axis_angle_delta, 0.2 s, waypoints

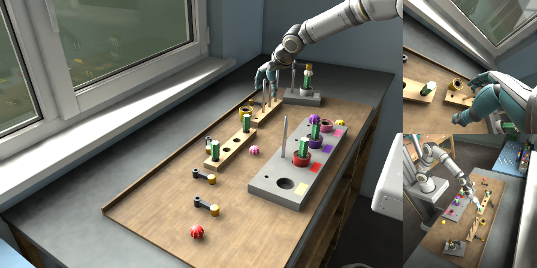R 569 -56 171, -1 -1 -100, 89 -45 0, 65, tips 12 0 104, 20 78 106, 6 78 105. Base. Camera 149 877 615, 51 -69 -52, -82 -57 -5

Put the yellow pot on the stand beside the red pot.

position: 5.6 -2.9 -2.9; rotation: 0.10 -0.04 0.99 6.0; gripper: 6.6; thumb: 0.0 0.0 0.0; index: 0.0 0.0 0.0; middle: 0.0 0.0 0.0
base: 0.0 0.0 0.0
